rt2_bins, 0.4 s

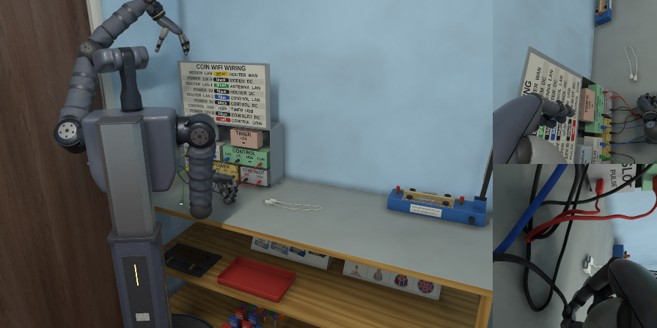R 367 -312 795, -60 -34 -73, 50 -86 0, 0, tips 15 37 124, 16 59 125, 6 44 70, -10 40 62, -21 40 56. L 423 -93 1450, 15 16 -97, -13 98 15, 96, tips 15 12 123, 21 -106 124, 4 -106 125, -13 -107 122, -28 -104 102. Base. Camera -1350 -373 1599, 94 -1 -35, -2 -100 -3

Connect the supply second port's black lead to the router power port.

0 146 142 173 129 127 185 255 128 128 128 128 129 129 128 128 126 128 128 126 128 128 126 128 128 128 128 128 128 0 128 128 128 128 128 128 128 128 128 128 128 128 128 128 128 128 128 128
